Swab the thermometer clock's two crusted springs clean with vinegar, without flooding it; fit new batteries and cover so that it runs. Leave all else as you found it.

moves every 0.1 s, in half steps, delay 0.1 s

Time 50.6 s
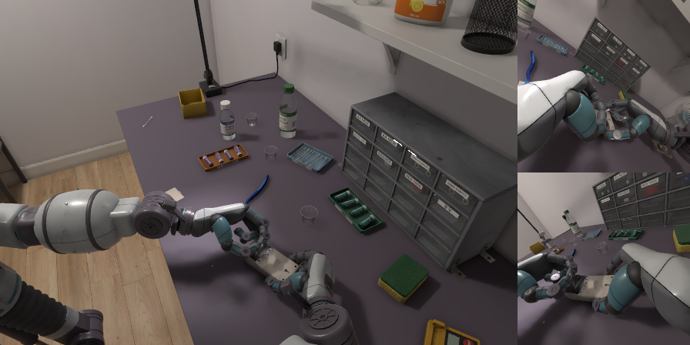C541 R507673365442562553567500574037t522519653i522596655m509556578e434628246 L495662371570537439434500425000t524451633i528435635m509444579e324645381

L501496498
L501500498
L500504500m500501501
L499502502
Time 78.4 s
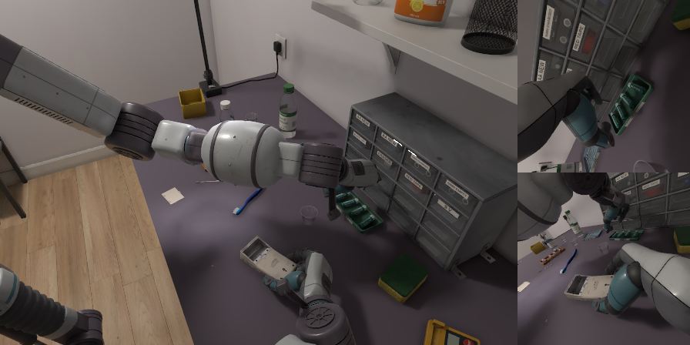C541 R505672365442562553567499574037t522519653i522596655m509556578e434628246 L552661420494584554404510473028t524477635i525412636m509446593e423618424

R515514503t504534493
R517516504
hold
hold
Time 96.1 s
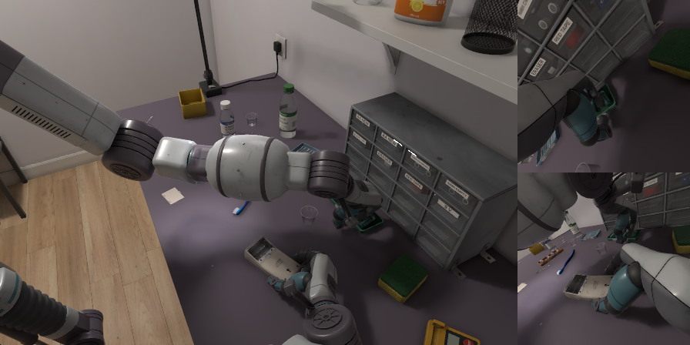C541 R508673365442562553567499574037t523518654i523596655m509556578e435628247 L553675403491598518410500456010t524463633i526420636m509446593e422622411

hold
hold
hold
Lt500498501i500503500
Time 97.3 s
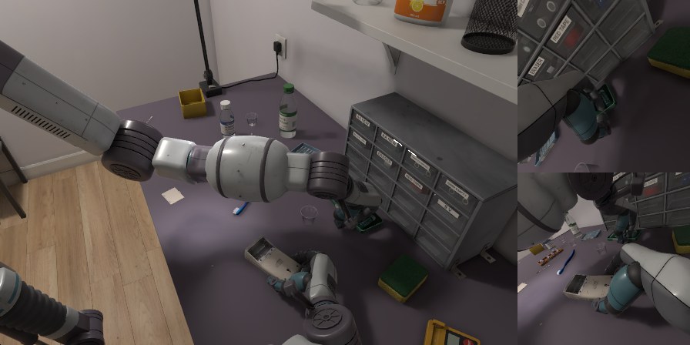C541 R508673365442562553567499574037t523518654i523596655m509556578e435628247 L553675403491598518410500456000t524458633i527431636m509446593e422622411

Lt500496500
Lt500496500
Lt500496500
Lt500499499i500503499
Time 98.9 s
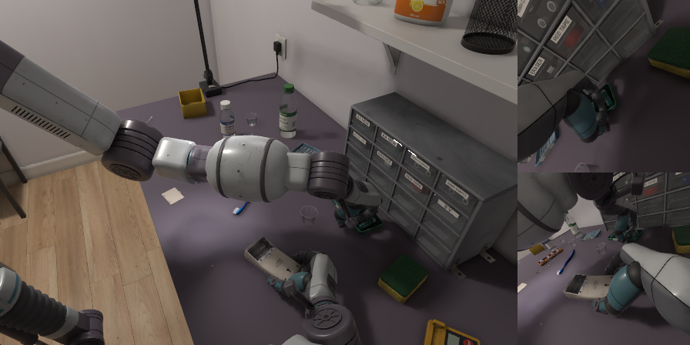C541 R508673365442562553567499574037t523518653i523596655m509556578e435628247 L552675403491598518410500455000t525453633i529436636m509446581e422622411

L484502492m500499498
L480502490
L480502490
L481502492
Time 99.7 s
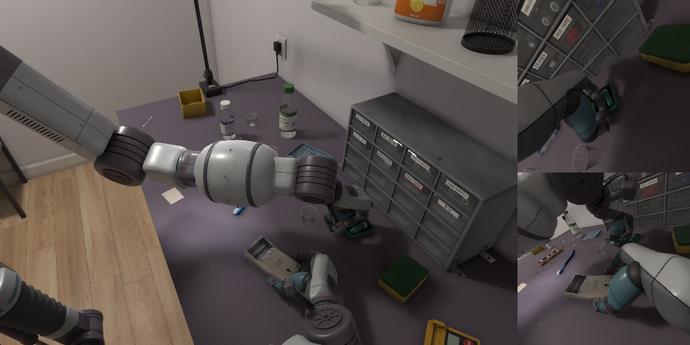C541 R508673365442562553567499574037t523518653i523596655m509556578e435628247 L546675399491598518410500456000t524453633i529436636m509445579e416626412

hold
hold
hold
hold
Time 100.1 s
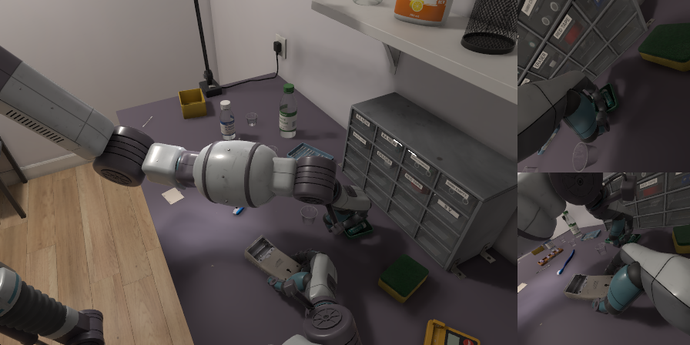C541 R508673365442562553567499574037t523518653i523596655m509556578e435628247 L545675399491598518410500456000t524453633i529436636m509445579e416626412

hold
hold
hold
hold
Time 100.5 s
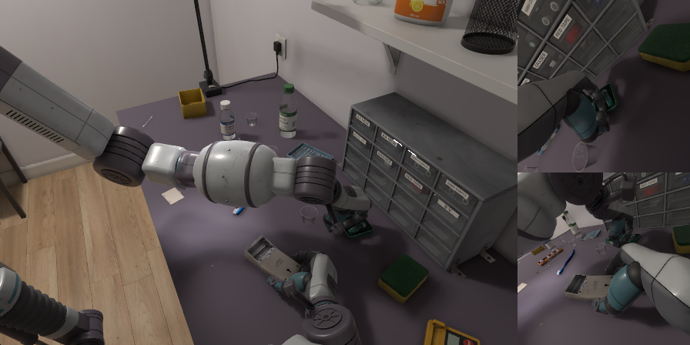C541 R508673365442562553567499574037t523518653i523596655m509556578e435628247 L545675399491598518410500456000t524453633i529436636m509445579e416626412

hold
hold
Lt502490495m500499500
hold
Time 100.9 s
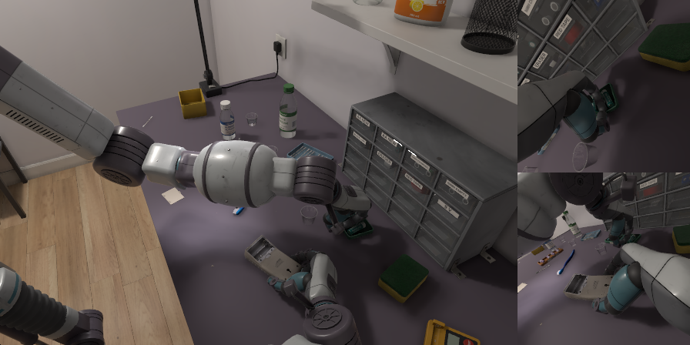C541 R508673365442562553567499574037t523518653i523596655m509556578e435628247 L545675399491598518410500456000t524453633i529436636m509445579e416626412

hold
hold
hold
hold
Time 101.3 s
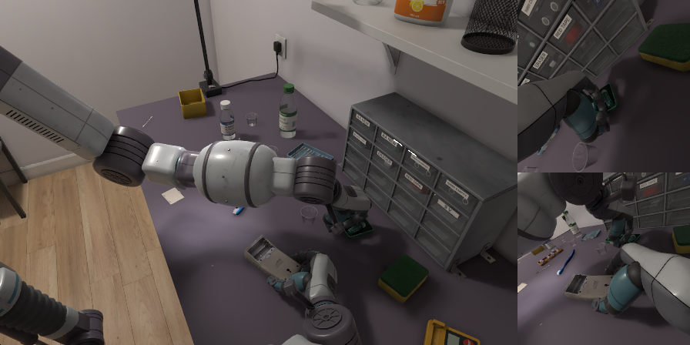C541 R508673365442562553567499574037t523518653i523596655m509556578e435628247 L546675399491598518410500456000t524453633i529436636m509444579e416626412

hold
hold
hold
hold
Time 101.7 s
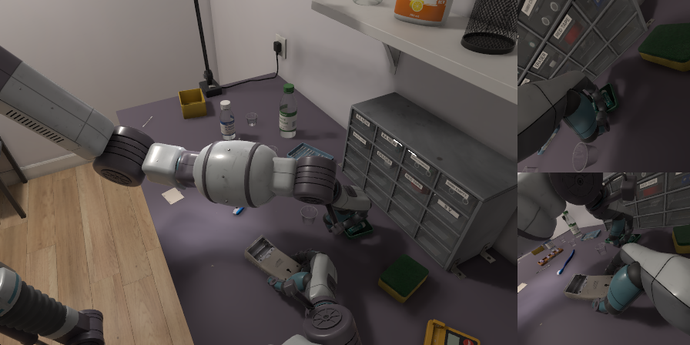C541 R508673365442562553567499574037t523518653i523596655m509556578e435628247 L546675399491598518410500456000t524453633i529436636m509444579e416626412

hold
hold
hold
hold
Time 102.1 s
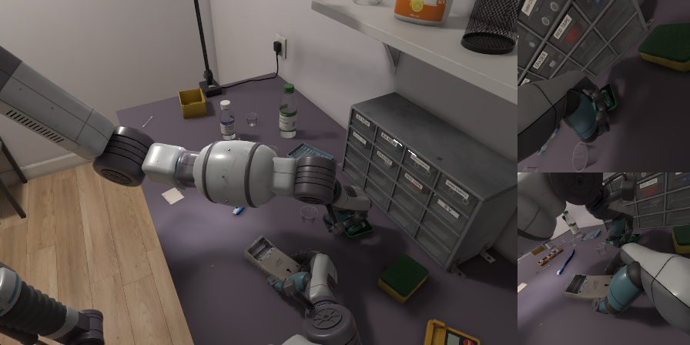C541 R508673365442562553567499574037t523518653i523596655m509556578e435628247 L546675399491598518410500456000t524453633i529436636m509444579e416626412

hold
Lt503490495
hold
hold
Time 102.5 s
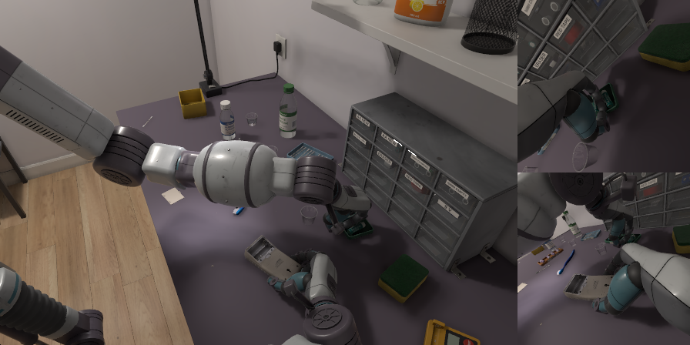C541 R508673365442562553567499574037t523518653i523596655m509556578e435628247 L546675399491598518410500456000t524453633i529436636m509444579e416626412

hold
hold
hold
hold
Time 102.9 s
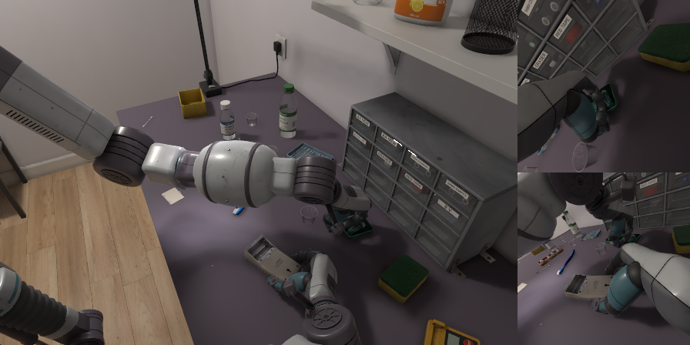C541 R508673365442562553567499574037t523518653i523596655m509556578e435628247 L546675399491598518410500456000t524453633i530436636m509444579e416626412

hold
hold
Lt502493497i500507496
Lt501498499i500502499
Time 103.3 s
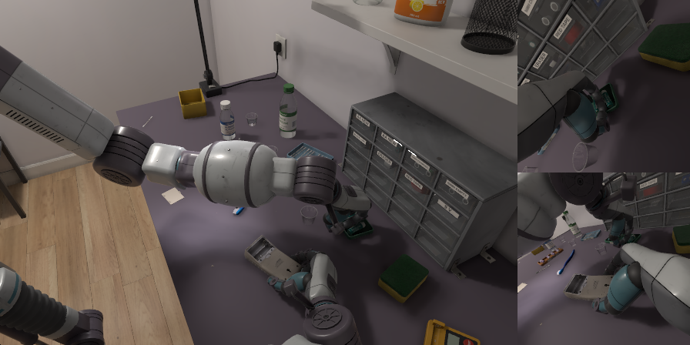C541 R508673365442562553567499574037t523518653i523596655m509556578e435628247 L546675399491598518410500456000t524453633i529436636m509444579e416626412

Lt500501500i500499500
hold
Lt500502500i500499500
Li500498500
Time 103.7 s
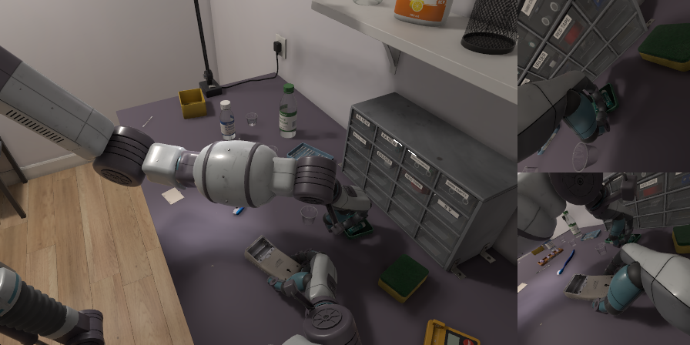C541 R508673365442562553567499574037t523518653i523596655m509556578e435628247 L546675399491598518410500456000t524454633i529435636m509444579e416626412

Lt500505500i500496500
Lt500507500i499490500m500501505
Lt500510501i498488500m500500507
Lt500511501i497487500m500500507
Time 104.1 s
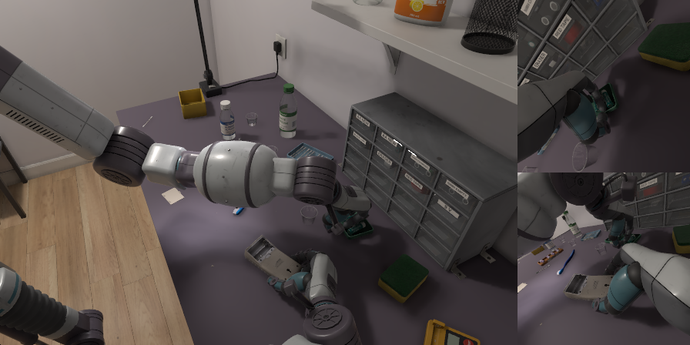C541 R508673365442562553567499574037t523518653i523596655m509556578e435628247 L546675399491598518410500456002t524459633i529428636m509445581e416626412

Lt500512500i497488499m500500507
Lt500512500i497489500m500501506
Lt499512505i498489500m500501506
Li498492502
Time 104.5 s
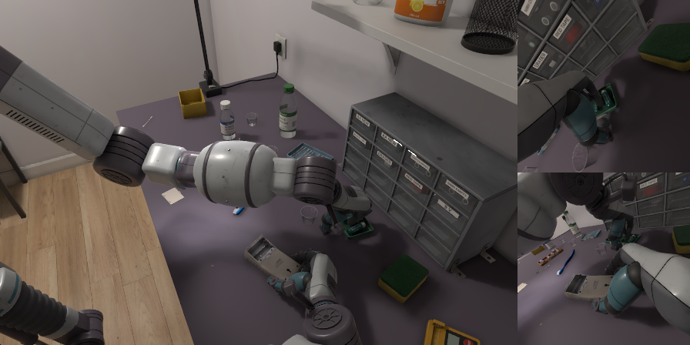C541 R508673365442562553567499574037t523518653i523596655m509556578e435628247 L546675399491598518410500456024t524473633i525413635m509445590e416626412

Lt499504503
Lt500500499
Lt501498497
hold
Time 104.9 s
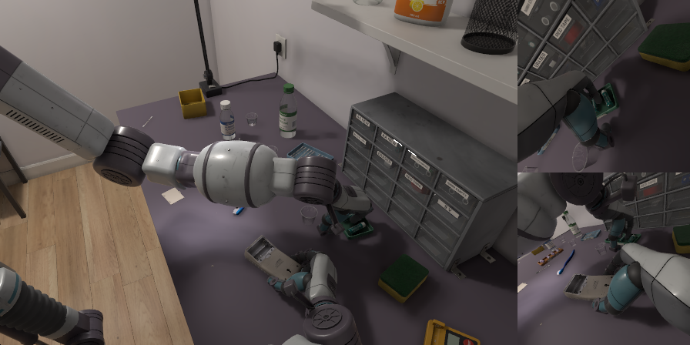C541 R508673365442562553567499574037t523518653i523596655m509556578e435628247 L546675399491598518410500456031t524478636i524407637m509446593e416626412

L500498500
L500488500
L503476499502500501500e510492507
L508464498507498504500e523484501
L518460495516496508500e542472487
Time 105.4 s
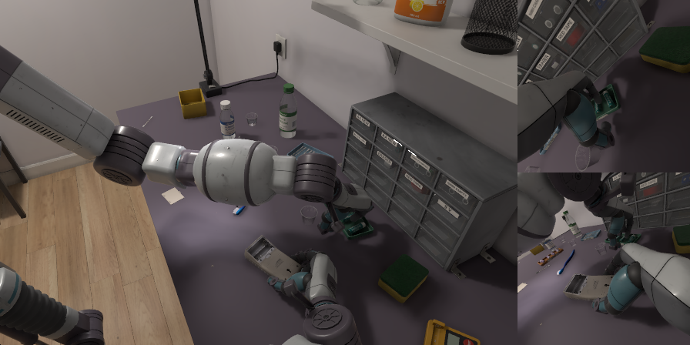C541 R508673365442562553567499574037t523518653i523596655m509556578e435628247 L546672399490598519410500455030t524477635i524407637m509446593e418625412

L529466488531492515500e569456464
L538472486540490519500e588440450
L538480486540492519500e587430454
L529486493531494515500e571436468
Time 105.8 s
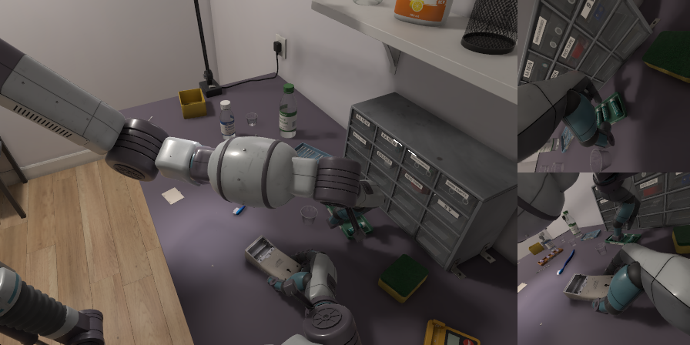C541 R508673365442562553567499574037t523518653i523596655m509556578e435628247 L551665398479590539413501450030t524477635i524407637m509446593e434614404

L514492500516496508500e540462483
hold
hold
hold
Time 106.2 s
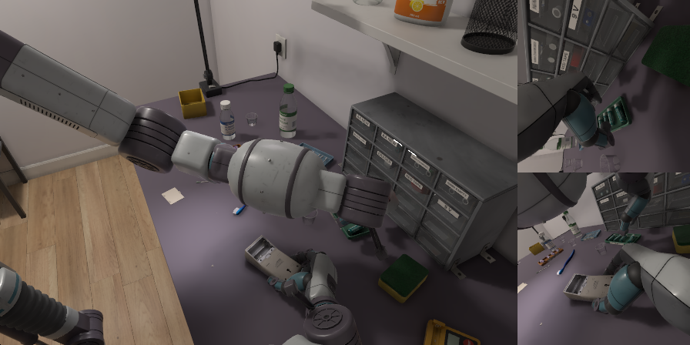C541 R508673365442562553567500574037t523518653i523596655m509556578e435628247 L553663398473584547414501448030t524477635i524407637m509446593e439609402

hold
hold
hold
L502520501500498500500e508492503
L503536502500496500500e513486502
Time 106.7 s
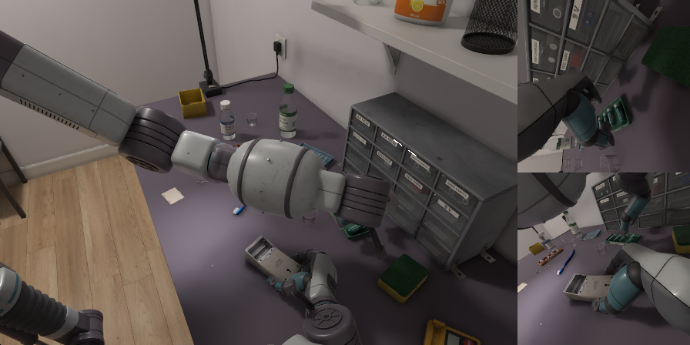C541 R508673365442562553567500574037t523518653i523596655m509556578e435628247 L554663398473584547414502448030t524477635i524407637m509446593e439608402

L502538504500496500500e513486502
L503526499500498500500e511490502
L500522500e508492503
L500520500e505494503
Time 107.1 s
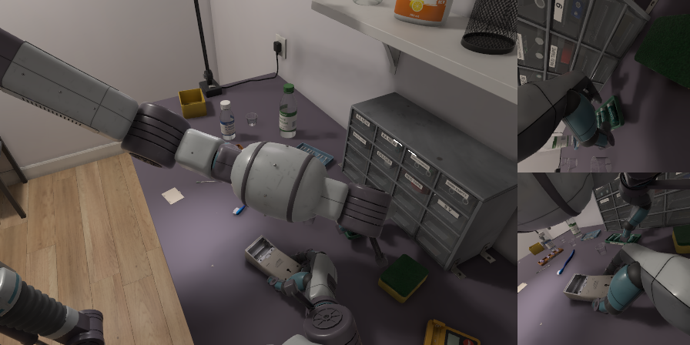C541 R508673365442562553567500574037t523518653i523596655m509556578e435628247 L554670398472584547416502447030t524477635i524407637m509446593e441606402

L502514501e506492506
L502514501e505494503
Le503496502
hold
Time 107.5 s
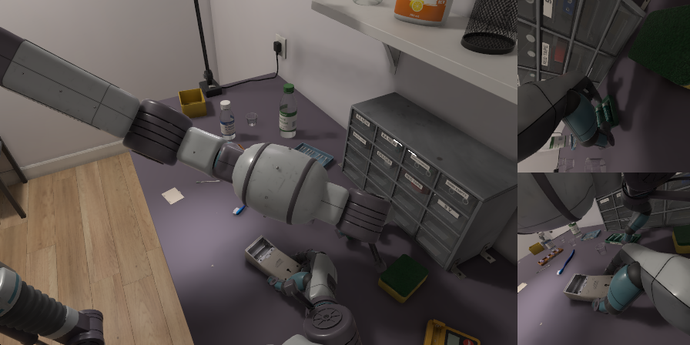C541 R508673365442562553567500574037t523518653i523596655m509556578e435628247 L554673398472584547416502446030t523477635i524407637m509446593e442604403

hold
L498504499t501499499i501501498
L499502497t501496498i501504498e503496507
L499500497t501496499e505494508
